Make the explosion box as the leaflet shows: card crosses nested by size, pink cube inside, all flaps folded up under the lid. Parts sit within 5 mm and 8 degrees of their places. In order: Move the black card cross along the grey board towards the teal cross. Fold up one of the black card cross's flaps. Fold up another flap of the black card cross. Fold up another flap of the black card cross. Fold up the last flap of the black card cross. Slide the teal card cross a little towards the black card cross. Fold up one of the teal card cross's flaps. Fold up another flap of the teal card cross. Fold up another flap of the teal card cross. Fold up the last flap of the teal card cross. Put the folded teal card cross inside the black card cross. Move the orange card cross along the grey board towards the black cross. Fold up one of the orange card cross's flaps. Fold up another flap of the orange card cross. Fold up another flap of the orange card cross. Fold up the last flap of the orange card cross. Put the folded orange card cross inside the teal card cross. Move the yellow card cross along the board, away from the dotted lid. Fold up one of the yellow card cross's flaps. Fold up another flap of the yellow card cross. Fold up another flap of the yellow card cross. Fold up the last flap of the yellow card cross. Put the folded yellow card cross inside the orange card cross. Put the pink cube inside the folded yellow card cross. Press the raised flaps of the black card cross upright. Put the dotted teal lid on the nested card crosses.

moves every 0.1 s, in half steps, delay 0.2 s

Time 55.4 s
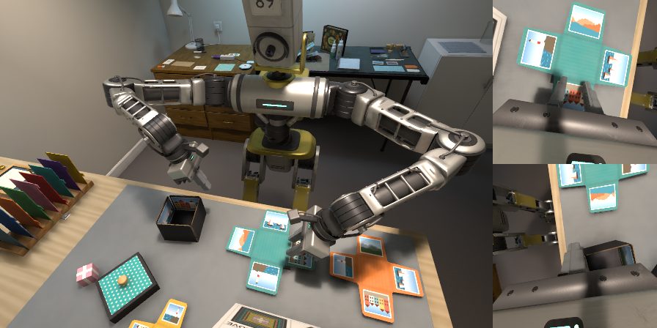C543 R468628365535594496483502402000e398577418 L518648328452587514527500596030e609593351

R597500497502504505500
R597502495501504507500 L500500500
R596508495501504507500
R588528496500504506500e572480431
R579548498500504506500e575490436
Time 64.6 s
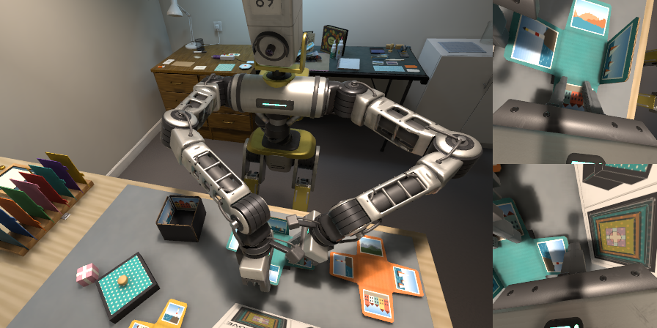C543 R502644303512597478475481405000e453581373 L518652327452587514528500596030e609595351

R515476552522500494500
R518488560520500493500
R519504562512500496500e475486509
R516514559e473486508
R514526554502500501500e475492509
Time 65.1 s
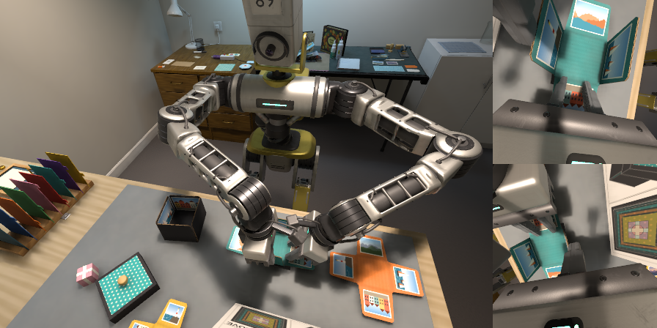C543 R506639319517598495474499403000e449578374 L518652327452587514528500596030e608595351

R512534544
R511540537
R507540529
R505536519
R502530510
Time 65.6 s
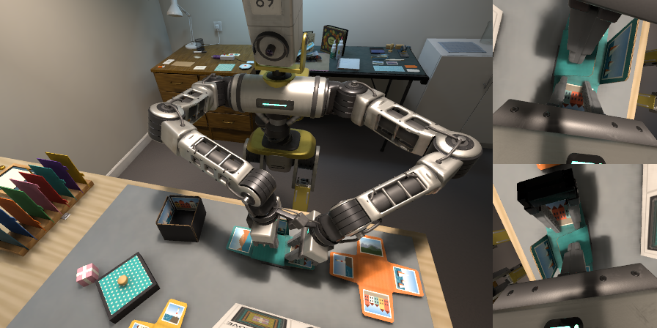C543 R509647329517599495474500403000e444579375 L518652327452587514528500596030e608595351

R500518504
R500508500
hold
hold
hold
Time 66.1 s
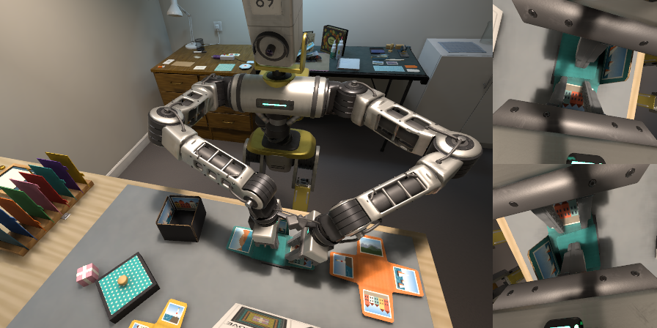C543 R509651330517599496474500403000e444581375 L518652327452587514528500596030e608595351

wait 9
R499480491
R496462483
R493456475
R491462470
R489468463e516488498
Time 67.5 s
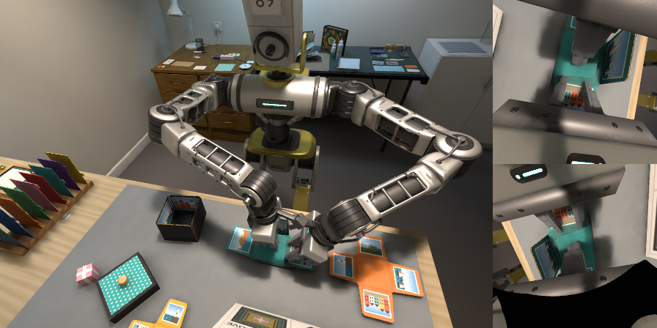C543 R508645327517598495474500403000e444579375 L518652327452587514528500596030e608595350

R488472456 L500504500500500500496
R485480448 L500490500
R481490447 L503472499498500499500
R469496459 L503448497496500498500
R454498481 L507434499
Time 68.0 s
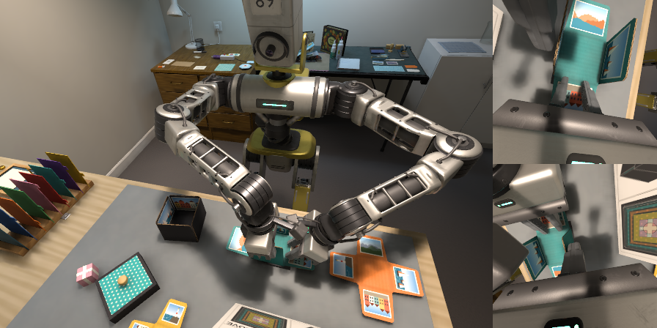C543 R505638315517598496474500403000e451579374 L518650327452587513528500596026e609594351

R434500503 L509426504498500499500e508466506
R423502522 L507426514496500498500e513460510
R425506540500502500500e418484535 L495448543
R432516554 L482478568498500499500
R447524564 L479504565
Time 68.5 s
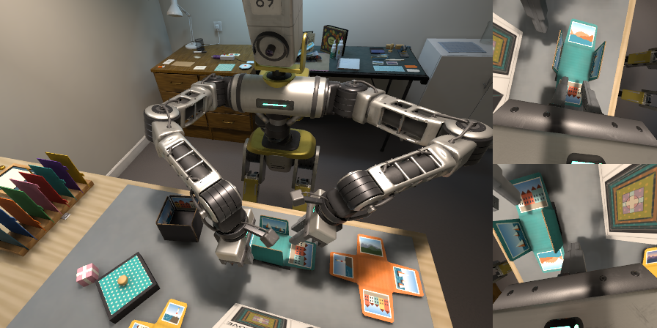C543 R486639318517598495473500404000e437578378 L518632333453588511527503596026e611585353

R458534574 L484520548498500499500
R464536576 L492528525498500499500
R467538573500502500500 L497530507496502498482
R473540558 L499520502496502500500
R483542541e476508520 L499508502495500502492
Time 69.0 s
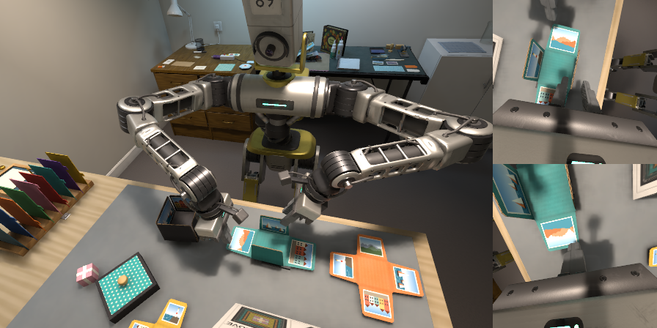C543 R475648337517598495472500404000e418579390 L516638341454588508528505596006e611586352

R491536520 L502500505490500504500
R498528506 L505500509483500504500
R512516498 L502500505488500504500
R520504493
R518492494 L500502500
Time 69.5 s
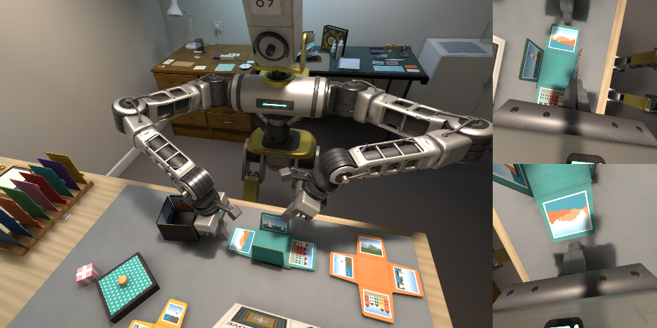C543 R474655341517598495472500404000e415581392 L516638343451587500528515595001e614586354

R508482497
R510470498 L497500501499500502500
R512462496
R519456495
R525456493
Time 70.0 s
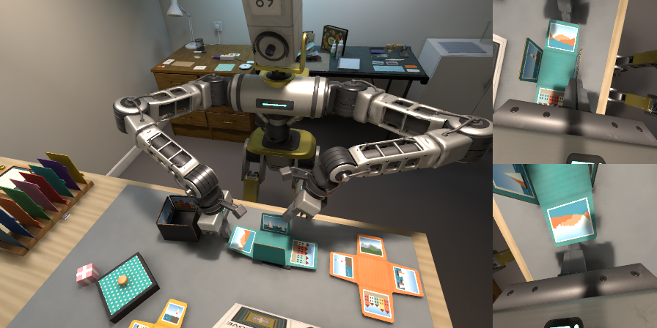C543 R477648340516599495472500404000e417579391 L517638343452588499527515595001e614586354

R532460490e523478486
R543462485e532476481
R555472484e542484472
R560484482499500497500e542492472
R562498481498500490500
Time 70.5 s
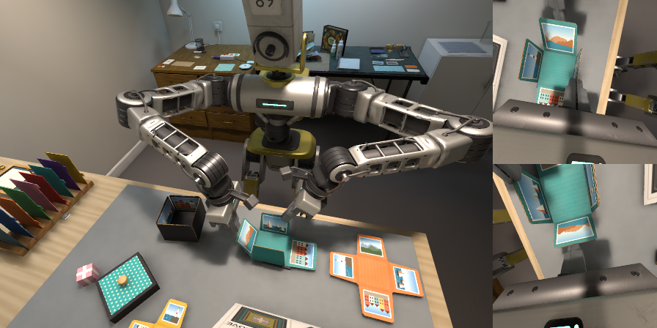C543 R487639337516599495472500404000e424574387 L516638343451587500527516595001e614586354

R560510482494500482500
R555524484494500478500
R547534485493502475500
R538538488492500477500
R528540490493500480500
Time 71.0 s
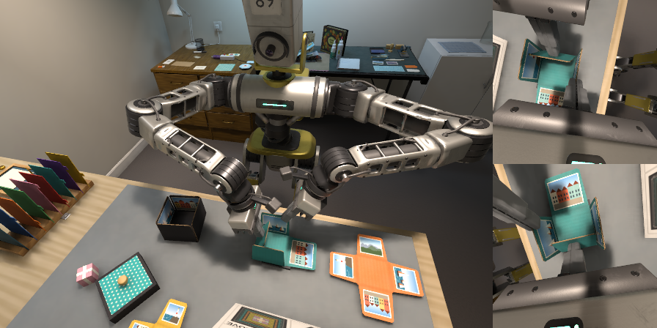C543 R502643333531595492472501404000e429580382 L516638343451587500527516595001e614586354

R519534495495500487500
R510526496498500495500e503510497
R504514500e503498499
Re500500500 L500500500
R500500500
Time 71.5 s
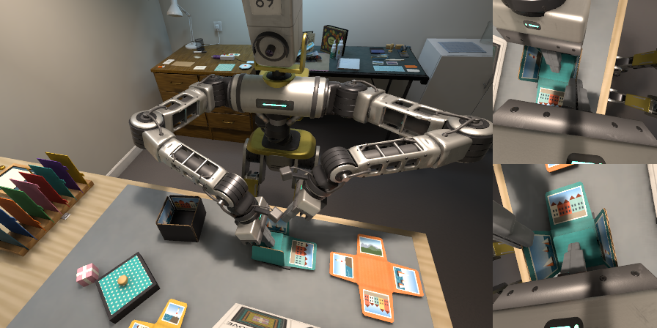C543 R507651331541591488472500404000e429586381 L516638343451587500527516595001e614586354

hold
hold
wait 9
R492486503501500503500
R482470506503500508500
R474462506505500515500
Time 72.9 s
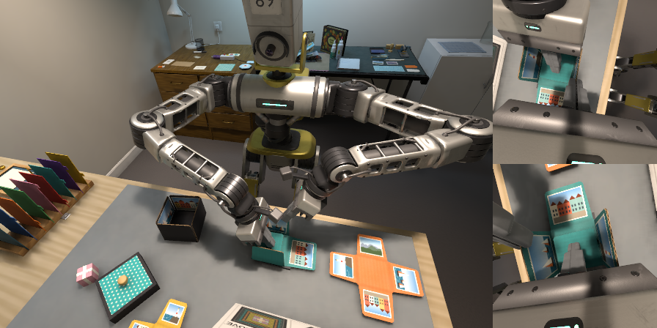C543 R507651332540591489472500404000e428585381 L516638343451587500527516595001e614586354

R468464508505500519500
R460468512507500520500
R455474514507500520500
R451482514505500519500e493470512
R453488515505500515526e488478514 L500500500500500500513
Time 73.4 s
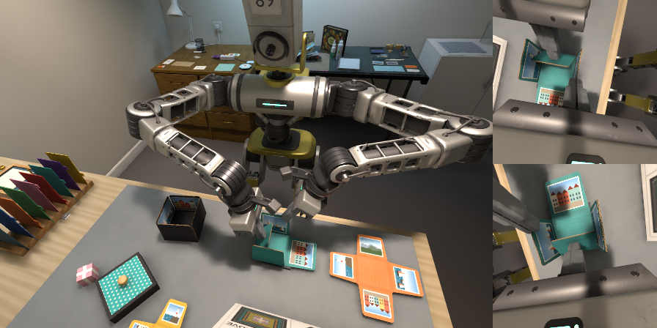C543 R497641334525597493472500404000e428577383 L516638343451587500527516595001e614586354

R469486511500500506500e482486516
R488480504495500496500e480490517
R496470500490498492500
R499464502491498490500
R511466511491498490500 L503500499
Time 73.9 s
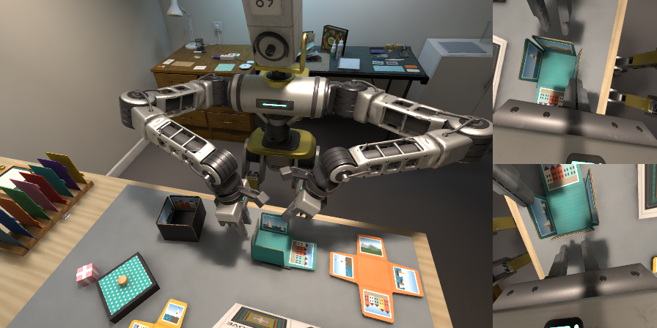C543 R490637336521597492472498404026e423573387 L516638343451587500527516595002e614586354

R525472519491498490500 L510498498501500498500
R540484530491498490500 L521492496500500494500
R551496534491498490500 L532488490501498487500
R551506534491498490500 L545494475503498484500
R546512530491500490500e503496499 L550506463504498484500
